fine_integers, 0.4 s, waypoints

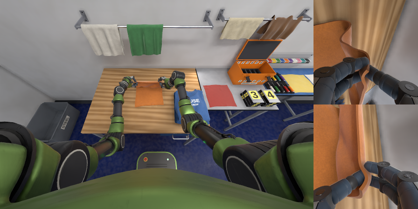R 747 -31 965, 67 54 -51, 61 0 79, 0, tips 0 -5 141, 12 6 144, -12 7 143. L 743 189 966, 63 -36 -68, 73 0 68, 0, tips 0 3 141, 12 -4 143, -12 -7 144. Base. Head 0 60. Camera 102 0 1681, 50 0 -87, 0 -100 0
74730,-3067,96533,15161,20346,14020,0,0,-457,14064,1152,591,14397,-1151,674,14339,74277,18940,96599,17742,15385,3367,0,0,344,14108,1152,-382,14341,-1151,-667,14441,0,0,0,-16,10491

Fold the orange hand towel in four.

70818,-3275,93646,15339,20464,13929,0,0,1766,12648,1152,-1351,13328,-1152,-1086,13390,70050,18981,93764,17934,15804,3145,0,0,-1888,12612,1152,1501,13266,-1151,1309,13345,-6,49,1,-8,10488
